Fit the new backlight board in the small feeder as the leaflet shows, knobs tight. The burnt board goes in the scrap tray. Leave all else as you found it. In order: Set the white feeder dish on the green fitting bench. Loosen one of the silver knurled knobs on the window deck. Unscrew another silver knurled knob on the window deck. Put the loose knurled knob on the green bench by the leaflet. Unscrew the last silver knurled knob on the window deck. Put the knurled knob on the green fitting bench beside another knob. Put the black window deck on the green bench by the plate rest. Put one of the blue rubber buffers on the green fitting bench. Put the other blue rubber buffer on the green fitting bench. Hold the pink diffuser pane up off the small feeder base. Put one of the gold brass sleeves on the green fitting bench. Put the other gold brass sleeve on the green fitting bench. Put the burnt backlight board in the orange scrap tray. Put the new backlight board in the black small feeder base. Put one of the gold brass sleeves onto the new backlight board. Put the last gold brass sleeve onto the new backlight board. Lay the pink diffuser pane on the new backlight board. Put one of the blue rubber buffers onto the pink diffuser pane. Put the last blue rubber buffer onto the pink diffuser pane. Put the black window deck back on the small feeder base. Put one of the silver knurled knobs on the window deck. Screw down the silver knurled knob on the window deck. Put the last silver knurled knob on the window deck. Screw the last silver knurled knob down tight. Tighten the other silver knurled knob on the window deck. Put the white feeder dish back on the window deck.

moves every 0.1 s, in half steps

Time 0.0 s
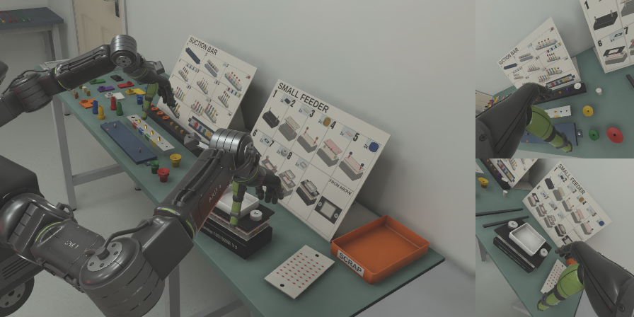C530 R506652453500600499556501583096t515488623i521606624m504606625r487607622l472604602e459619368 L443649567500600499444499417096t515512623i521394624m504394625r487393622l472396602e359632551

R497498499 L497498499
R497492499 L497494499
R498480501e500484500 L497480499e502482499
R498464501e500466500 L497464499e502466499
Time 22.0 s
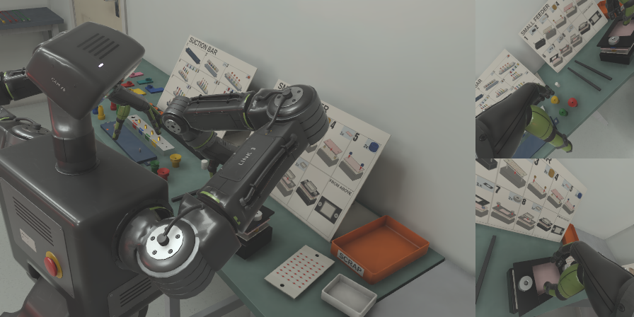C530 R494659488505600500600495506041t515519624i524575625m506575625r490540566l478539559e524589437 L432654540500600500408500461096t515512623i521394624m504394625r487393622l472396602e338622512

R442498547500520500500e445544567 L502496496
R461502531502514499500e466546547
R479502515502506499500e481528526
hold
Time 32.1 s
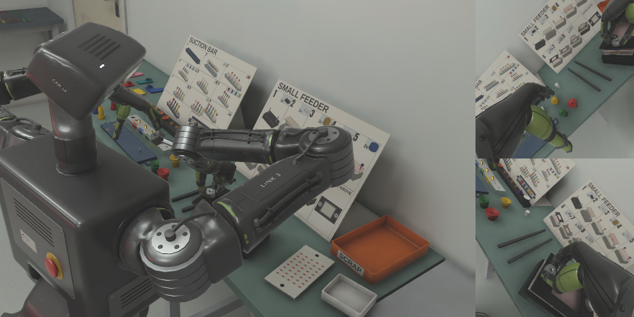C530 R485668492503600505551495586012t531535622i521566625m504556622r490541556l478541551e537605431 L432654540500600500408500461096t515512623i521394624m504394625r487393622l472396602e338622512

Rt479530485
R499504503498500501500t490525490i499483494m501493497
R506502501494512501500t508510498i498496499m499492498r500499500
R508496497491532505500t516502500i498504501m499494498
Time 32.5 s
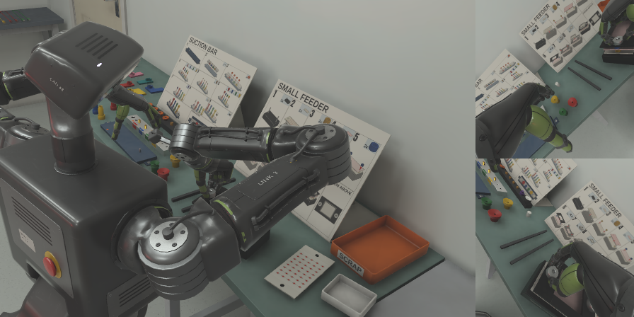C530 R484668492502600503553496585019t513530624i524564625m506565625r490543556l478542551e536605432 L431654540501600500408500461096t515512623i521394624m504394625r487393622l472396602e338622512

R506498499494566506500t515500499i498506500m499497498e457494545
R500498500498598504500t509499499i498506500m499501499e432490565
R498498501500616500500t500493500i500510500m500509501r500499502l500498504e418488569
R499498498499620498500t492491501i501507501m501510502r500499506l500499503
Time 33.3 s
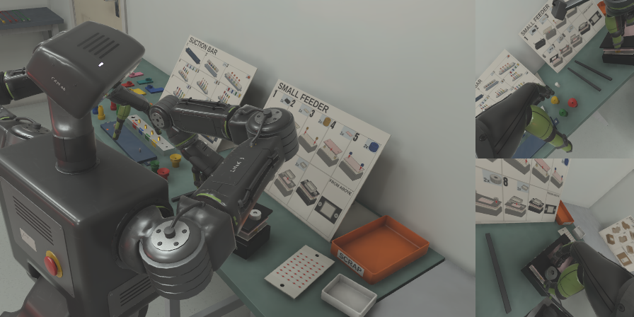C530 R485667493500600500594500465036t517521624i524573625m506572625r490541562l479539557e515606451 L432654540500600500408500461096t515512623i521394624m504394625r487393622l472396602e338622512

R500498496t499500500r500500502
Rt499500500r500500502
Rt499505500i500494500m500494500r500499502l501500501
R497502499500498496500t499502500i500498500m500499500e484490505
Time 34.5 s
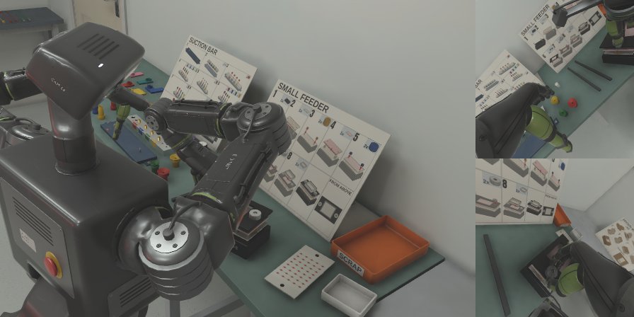C530 R484668492506600499595494469020t516529624i523565625m506563624r490540564l479539558e511604452 L432654540500600500408500461096t515512623i521394624m504394625r487393622l472396602e338622512

R501502497500446500500i498484495m500487495r500500497l501501497
R502502496500434500500t501528489r500500497e532502483
R503502498500432500500t498528489r500500497l500500498
R502502499500430500500t495528489r500500497l500500498
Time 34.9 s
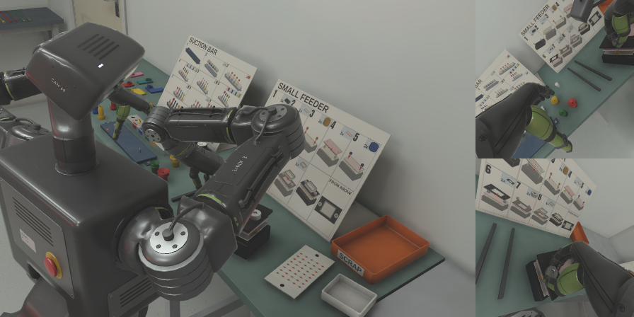C530 R484668492505600501599495509020t522529624i523564625m506563625r490540561l479540555e517603448 L432654540500600500408500461096t515512623i521394624m504394625r487393622l472396602e338623512

R501502497499434498500e530478472
R500502493499458498500t491529489i499488496r500501497l500501498
hold
R500500488497496499500t488527489i499491497m499486494l500501498
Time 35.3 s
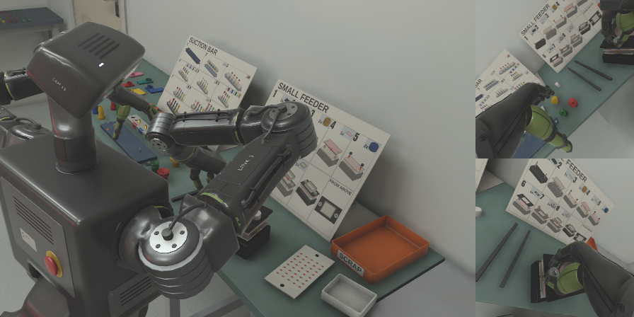C530 R484668494505600503592494539016t524532624i524560624m506564625r490541557l478541552e522600444 L432654540500600500408500461096t515512623i521394624m504394625r487393622l472396602e338622512

Rt487525489m499485493r500501499
Rt486524489i498492497l500501499
R503500489498502501500t493517494i499495498m500488495
R503498489496514505500t496506499i500498500m501496499
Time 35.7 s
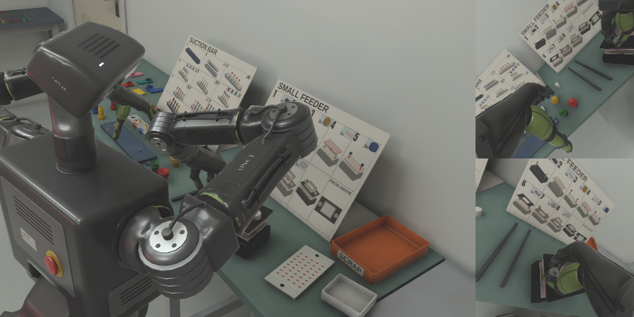C530 R484668494504600503592495539015t524533623i523560624m505564625r490542557l478542551e522600444 L432654540500600500408500461096t515512623i521394624m504394625r487393622l472396602e338622512

R503494489494530509500t500498500i500501500m500501500r500499500l500499501e497522511
R501494490495552508500t500496500i500503500m500503500e483526522
R502498492499568503500t499494500i500504500m499505500e468522529
R499498494500548500500t494490501i499508500m500508500r500500503l501499503
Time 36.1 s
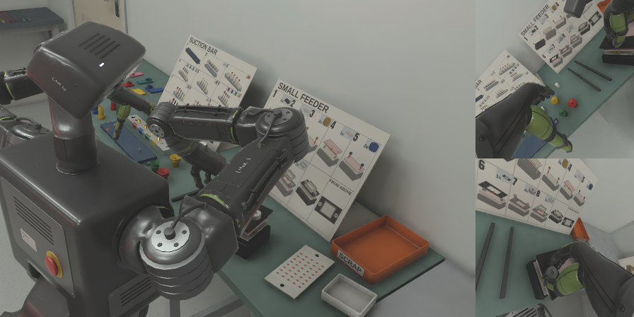C530 R484668492500600501600500500025t525528624i524566625m505569625r490541557l478541552e519605447 L432654540500600500408500461096t515512623i521394624m504394625r487393622l472396602e338622512

R498498497499518498500t490490500i499509500m501505500r500499504
Rt492494500i499507500r499501505
Rt496499500i500502500r500500505l500500502
Rt498507500i500495500m500495500r500500505l500499505
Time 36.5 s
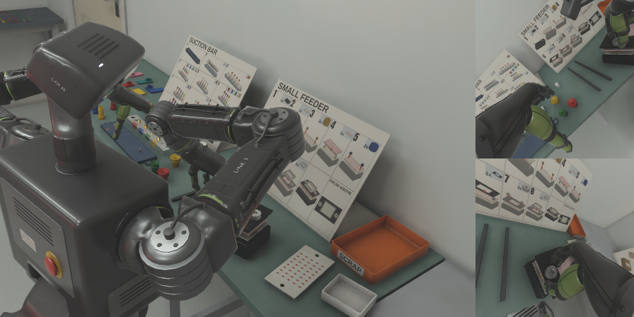C530 R484667492501600500600499497038t516520624i523573625m506573625r490541562l479540555e518605449 L432654540500600500408500461096t515512623i521394624m504394625r487393622l472396602e338622512

R502504499500500496500t499512500i500489500m500488500
R502508499501500490500t499511500i500489500
R501506497500498493500t501504499i500499499m500498499
Rt503520494i499493498m500493496r500500498l501500498
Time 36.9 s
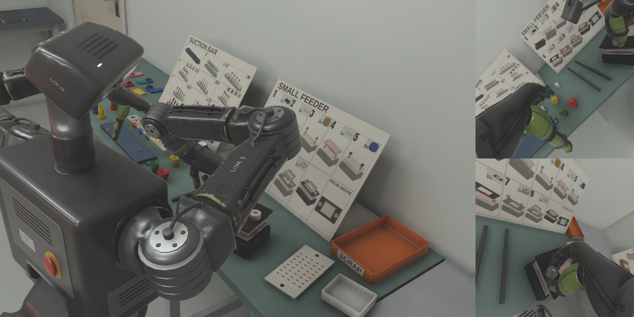C530 R484668493505600500600495498024t515527624i524566625m506565625r490541566l478539559e516605449 L431654540501600500408501461096t515512623i521394624m504394625r487393622l472396602e338622512

Rt505536484i497484494m499484491r500500497
R503508498499498498500t506543478i497479492m499479490l501500497
R503508498499496498500t506541479m499480490r500500497l501500497
R505506497499490498500t506542478i497478491m499479490r500500497
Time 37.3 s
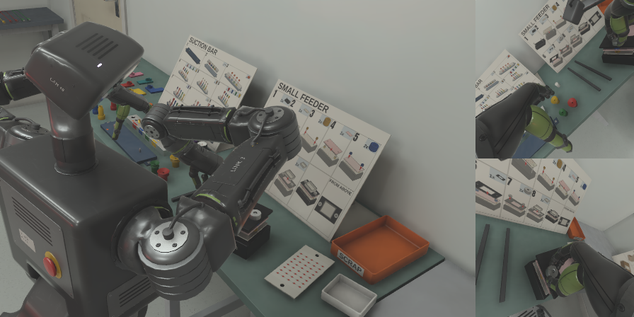C530 R484668493505600500600495500018t515531623i524565625m506564624r490540562l479539556e516605449 L431654540500600500408500461096t515512623i521394624m504394625r487393622l472396602e338622512

R505506497499460498500t505541478r500500497l500500498
R505506497501426497500r500500497l500500498e544506473
R505506497502408499500i497477491l500501498
R506506499500406500500t501540479r500501497l500501498
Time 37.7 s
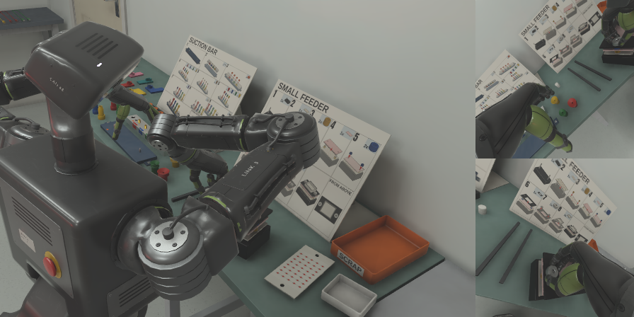C530 R484668492504600503590495544017t519532623i522565625m502561624r491540559l479539553e525605444 L432654540501600500408501461096t515512623i521394624m504394625r487393622l472396602e338622513

R506506499499406498500
R504506500501410497500
R504506500502442499500t498541478i499476490m503483491r499501499l500501499
hold
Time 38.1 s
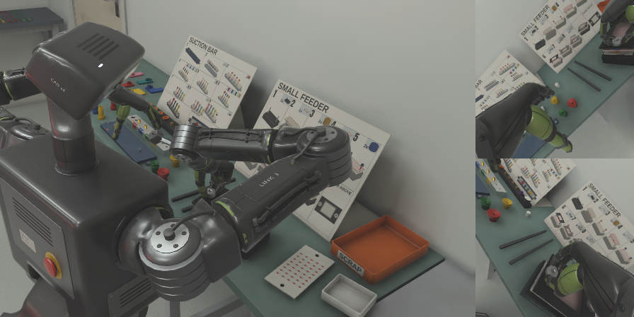C530 R484668492502600505550495586017t520532623i523565625m503561624r490542557l478541552e537605432 L432654540500600500408501461096t515512623i521394624m504394625r487393622l472396602e338622512

Rt497540478r499501499l500501499
hold
Rt499532486i498483494m501486493
Rt500511497i499494499m501494498
